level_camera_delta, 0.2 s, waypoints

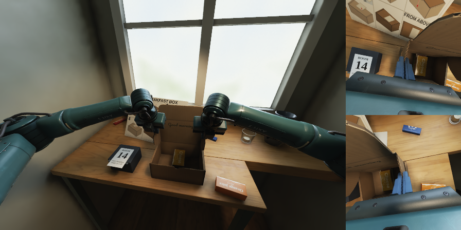R 137 312 402, 6 87 48, 99 0 -14, 2. L -77 309 439, 9 87 48, 98 0 -19, 2. Base. Camera 1430, 0 46 89, 100 0 0

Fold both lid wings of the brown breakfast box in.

R493509488513509499498 L501510487513491496499 B500500500
